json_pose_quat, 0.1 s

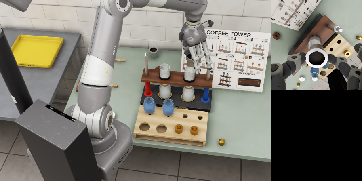R 658 -63 314, 0 -1 -100, -50 -87 0, 46, tips 0 -36 176, 30 94 176, 0 34 178, -30 95 176. Base. Camera -469 -607 1451, 53 42 -74, 55 -83 -7
{"arm": {"position": [0.658, -0.063, 0.314], "rotation": [0.002, 0.966, -0.258, 0.002], "gripper": 0.046, "thumb": [0.000, -0.036, 0.176], "index": [0.030, 0.094, 0.176], "middle": [0.000, 0.034, 0.178], "ring": [-0.030, 0.095, 0.176]}, "base": [0.000, 0.000, 0.000]}

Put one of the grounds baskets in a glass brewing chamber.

{"arm": {"position": [0.661, -0.058, 0.300], "rotation": [-0.001, 0.966, -0.257, 0.001], "gripper": 0.032, "thumb": [0.000, -0.027, 0.173], "middle": [0.000, 0.019, 0.174], "ring": [-0.030, 0.095, 0.177]}}
